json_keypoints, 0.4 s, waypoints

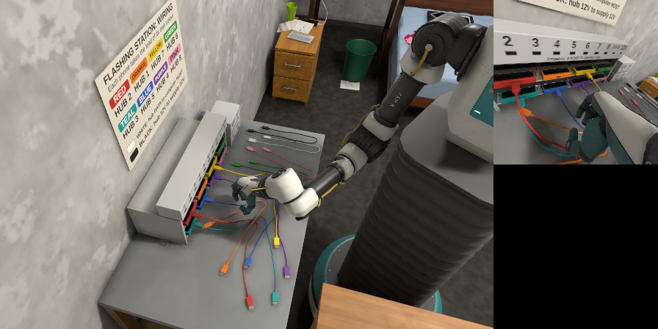R 435 -415 852, 35 -10 -93, -29 -96 0, 10, tips 18 28 106, 18 65 108, 7 43 75, -10 40 66, -21 39 59. Base. Camera 846 45 1768, -45 -47 -76, -72 69 0
{"arm": {"points": [392.4, -402.7, 964.0, 439.3, -400.6, 852.5, 430.4, -429.8, 852.4], "thumb": [17.7, 28.4, 106.3], "index": [17.8, 64.8, 107.9], "middle": [6.6, 43.1, 74.6], "ring": [-9.7, 40.1, 65.9], "little": [-21.3, 39.5, 59.3]}, "base": [0.0, 0.0, 0.000]}

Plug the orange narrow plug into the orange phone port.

{"arm": {"points": [390.8, -404.2, 955.7, 437.6, -397.9, 844.2, 431.2, -428.1, 844.1], "index": [17.9, 65.0, 107.8], "middle": [6.6, 43.7, 74.0], "ring": [-9.7, 40.2, 66.1], "little": [-21.1, 39.5, 59.3]}, "base": [0.0, 0.1, 0.000]}
